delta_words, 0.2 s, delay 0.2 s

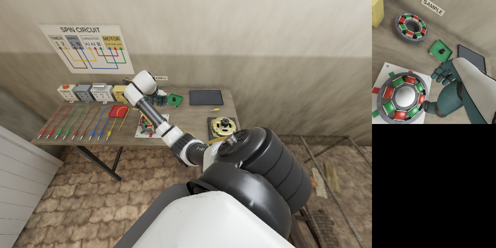R -163 546 540, -8 98 -16, 28 18 94, 51, tips 15 14 124, 21 79 125, 4 79 125, -13 79 121, -28 81 109. Base. Head -49 52. Camera 685, 0 79 61, 100 0 0

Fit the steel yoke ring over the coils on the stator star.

R right 6 up 12 near 21 tipaway 3 tipright 2 open 1t500501500i500500500m501501500r500499500l500500500 B500500500
